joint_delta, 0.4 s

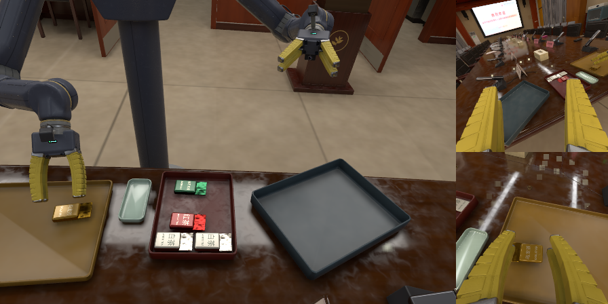R joints 32 27 -43 103 34 -86 -109, 696 -184 858, 74 2 -67, 2 -100 0, 62. L joints -15 52 26 122 -107 44 -41, 528 449 1086, 87 -45 -20, -48 -87 -11, 110. Camera 1220 64 1426, -73 20 -65, 20 98 8

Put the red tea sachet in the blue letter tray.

R507500505509515480503499 L502498499500502499499500
